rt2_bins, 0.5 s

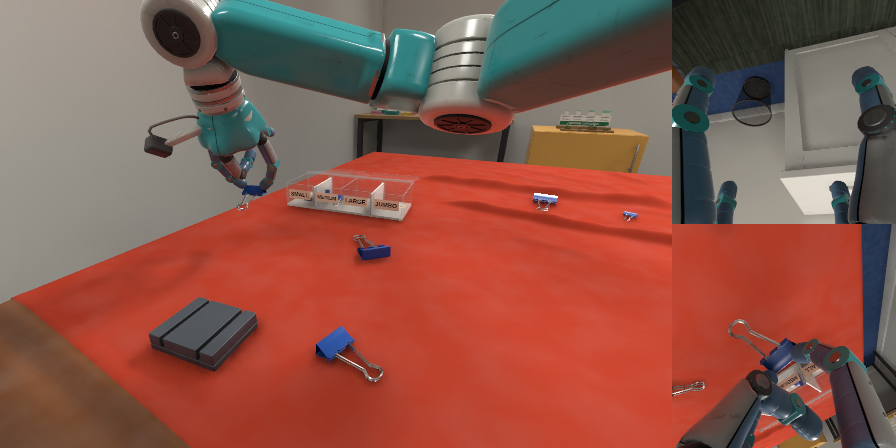R 577 -295 829, 28 -39 -88, 51 -71 48, 63, tips 0 23 85, 17 0 124, 0 100 105, -17 0 124. L 476 286 904, 36 4 -93, -73 63 -26, 126, tips 0 73 123, 73 0 123, 0 -73 123, -73 0 123. Base. Head -43 22. Camera 147 -63 951, 68 -63 -37, -68 -73 0

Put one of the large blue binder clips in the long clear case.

0 123 34 127 129 129 110 125 128 128 128 128 128 128 128 128 128 128 128 128 128 128 128 128 128 128 0 128 128 128 128 128 128 128 128 128 128 128 128 128 128 128 128 128
